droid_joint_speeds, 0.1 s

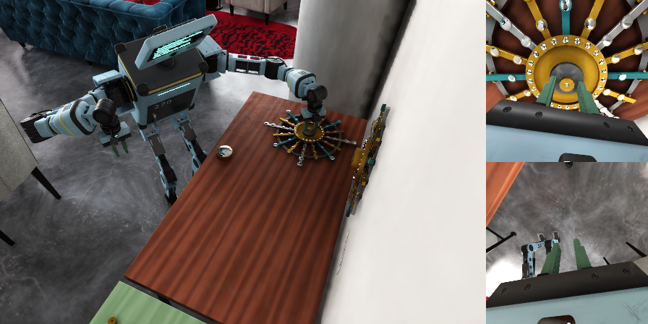R joints 140 78 -82 131 -70 106 -124, 356 -344 198, 1 0 -100, 0 -100 0, 26. L joints 111 56 -73 62 81 -94 162, 591 514 52, 0 0 -100, 39 92 0, 40. Torso joints 343. Base. Camera 1370 -453 1120, -55 39 -74, 58 82 0

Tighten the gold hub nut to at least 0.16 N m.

[0.00, 0.00, 0.00, 0.00, 0.00, 0.00, 0.00, 0.76, 0.00, 0.00, 0.01, 0.00, 0.00, 0.00, 0.06, 0.63, 0.000, 0.000, 0.000, 0.00]
